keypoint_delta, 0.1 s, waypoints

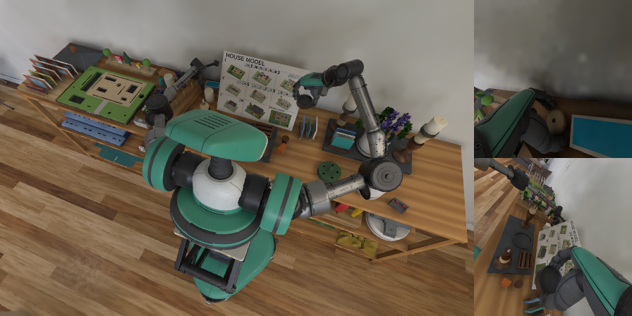R 240 704 650, 0 100 1, -72 0 69, 54, tips 15 8 125, 24 77 125, 6 77 125, -11 43 56, -22 42 51. L -247 1009 1085, -5 100 -1, 39 1 -92, 63, tips 14 -7 125, 24 -85 126, 6 -85 125, -10 -40 66, -22 -39 60. Base. Camera 1815, -2 87 49, 100 2 0

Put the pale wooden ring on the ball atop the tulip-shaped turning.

R500500501490499507511500489t501515499i499491499m500494499r500500500l501499500 L500499500497499503502499495t500500500i500500500m500501500r500500500l501499499 B500500500
